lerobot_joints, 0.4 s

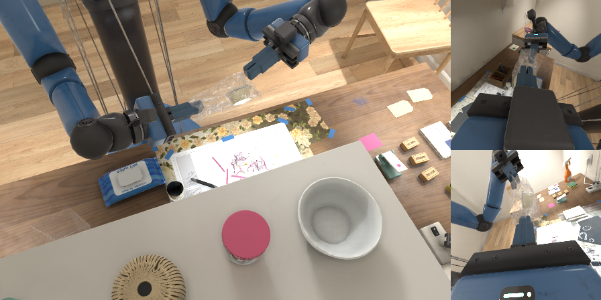R joints -14 16 97 77 -91 132, 474 106 425, -17 96 -21, 95 10 -30, 0. L joints 36 12 116 89 -113 -55, 458 236 479, 30 -92 -24, -95 -31 0, 2. Torso joints 803. Camera 890 5 1016, -44 18 -88, 34 94 2
{"right_j1.pos": -13.9, "right_j2.pos": 16.4, "right_j3.pos": 97.1, "right_j4.pos": 77.4, "right_j5.pos": -91.2, "right_j6.pos": 131.7, "right_grip.pos": 0, "left_j1.pos": 36.0, "left_j2.pos": 11.8, "left_j3.pos": 115.8, "left_j4.pos": 89.4, "left_j5.pos": -112.8, "left_j6.pos": -54.7, "left_grip.pos": 2, "t1.pos": 802.9}

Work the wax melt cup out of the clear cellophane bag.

{"right_j1.pos": -15.1, "right_j2.pos": 16.5, "right_j3.pos": 97.1, "right_j4.pos": 76.9, "right_j5.pos": -90.2, "right_j6.pos": 132.0, "right_grip.pos": 0, "left_j1.pos": 36.0, "left_j2.pos": 11.8, "left_j3.pos": 115.8, "left_j4.pos": 89.5, "left_j5.pos": -112.8, "left_j6.pos": -54.7, "left_grip.pos": 0, "t1.pos": 803.0}
